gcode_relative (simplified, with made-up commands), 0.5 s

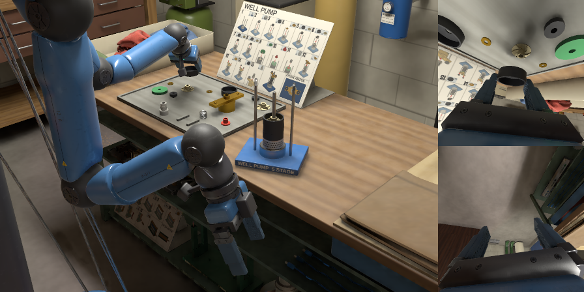R 293 -495 133, 24 -27 -93, 75 66 0, 94. L 640 502 97, 44 51 -74, -76 64 -1, 57. Base. Camera -105 -1170 794, 40 78 -49, 89 -46 -2

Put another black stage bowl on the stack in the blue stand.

T2 G91 G1 X-30.6 Y-111.3 Z27.8 A0.3 B-0.6 C-2.6 S52.8
